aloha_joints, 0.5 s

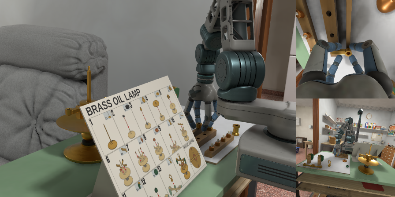R joints -10 54 12 141 0 27 1, 406 -147 50, 0 0 -100, 71 -71 0, 38, tips 0 -29 157, 29 0 158, 0 29 158, -28 0 157. Torso joints 589. Base. Camera -136 1074 498, 52 -81 -26, -84 -55 4
[-0.169, 0.938, 0.210, 2.460, -0.003, 0.468, 0.015, 0.24, 0.000, -0.029, 0.157, 0.029, 0.000, 0.158, 0.000, 0.029, 0.158, -0.028, 0.000, 0.157, 0.589, 0.000, 0.000, 0.000]

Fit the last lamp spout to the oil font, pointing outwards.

[-0.168, 0.939, 0.209, 2.464, -0.003, 0.464, 0.014, 0.16, 0.000, -0.020, 0.157, 0.021, 0.000, 0.158, 0.000, 0.024, 0.157, -0.021, 0.000, 0.157, 0.589, 0.000, 0.000, 0.000]
